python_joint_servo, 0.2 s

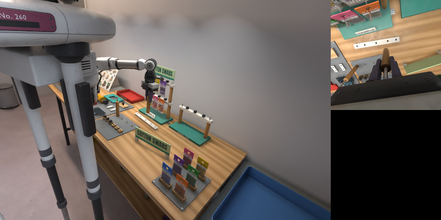R joints -51 94 82 119 82 95 129, 655 -65 985, 0 0 -100, -30 -95 0, 23. Torso joints 657. Base. Camera -168 -572 1404, 81 37 -45, 46 -88 10
arm.servo_j([-0.887, 1.649, 1.424, 2.077, 1.430, 1.662, 2.245])
arm.gripper.move(0.023)
torso.move(0.657)
base.move(0.000, 0.000, 0.000)

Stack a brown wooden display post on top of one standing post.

arm.servo_j([-0.736, 1.685, 1.408, 1.993, 1.399, 1.670, 2.174])
arm.gripper.move(0.000)
